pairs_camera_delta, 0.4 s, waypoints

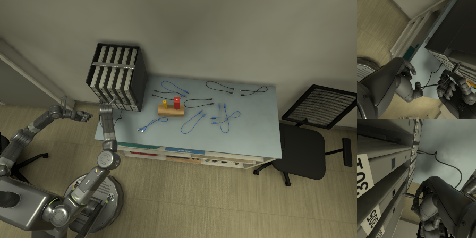R -548 -96 1330, -78 -41 47, 28 44 85, 0, tips 18 37 106, 19 52 107, 7 45 62, -10 43 56, -22 41 51. L -600 -18 1340, 96 23 15, 14 4 -99, 12, tips 17 -28 107, 18 -66 108, 6 -44 75, -10 -40 66, -22 -39 60. Base. Camera 1354, 1 -36 -93

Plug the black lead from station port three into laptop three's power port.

R: position x=+1 y=-7 z=+2 grip=+1 thumb thumb_x=+1 thumb_y=+9 thumb_z=-5 index index_x=+2 index_y=-10 index_z=-7 middle middle_x=+0 middle_y=-1 middle_z=+1 ring ring_x=+0 ring_y=-1 ring_z=+0 little little_x=+1 little_y=-1 little_z=+1 | L: position x=-1 y=-1 z=+0 rotation rx=-0.1 ry=+0.1 rz=-0.1 grip=-1 thumb thumb_x=+0 thumb_y=+2 thumb_z=+0 index index_x=+1 index_y=+0 index_z=+0 middle middle_x=+0 middle_y=+0 middle_z=+0 ring ring_x=+0 ring_y=+0 ring_z=+0 little little_x=+0 little_y=+0 little_z=+0 | base forward=+0 left=+0 turn_left=+0.0
